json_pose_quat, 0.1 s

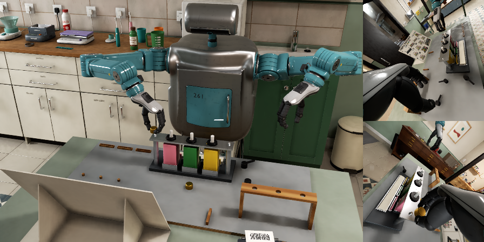R 497 -137 185, 0 0 -100, 32 95 0, 18, tips 15 30 123, 24 64 125, 6 63 125. L 465 330 254, 0 0 -100, -70 71 0, 43, tips 15 -18 124, 24 -76 125, 6 -76 125. Base. Camera 1622 247 834, -86 -21 -46, -24 97 0
{"right": {"position": [0.497, -0.137, 0.185], "rotation": [0.001, 0.160, 0.987, -0.002], "gripper": 0.018, "thumb": [0.015, 0.030, 0.123], "index": [0.024, 0.064, 0.125], "middle": [0.006, 0.063, 0.125]}, "left": {"position": [0.465, 0.330, 0.254], "rotation": [0.001, 0.380, -0.925, 0.002], "gripper": 0.043, "thumb": [0.015, -0.018, 0.124], "index": [0.024, -0.076, 0.125], "middle": [0.006, -0.076, 0.125]}, "base": [0.000, 0.000, 0.000]}

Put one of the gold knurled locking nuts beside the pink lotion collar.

{"right": {"position": [0.485, -0.136, 0.180], "rotation": [-0.002, 0.138, 0.990, -0.002], "gripper": 0.003, "thumb": [0.016, 0.042, 0.120], "index": [0.023, 0.057, 0.123], "middle": [0.006, 0.058, 0.123]}, "left": {"position": [0.465, 0.329, 0.254], "thumb": [0.015, -0.018, 0.125]}}
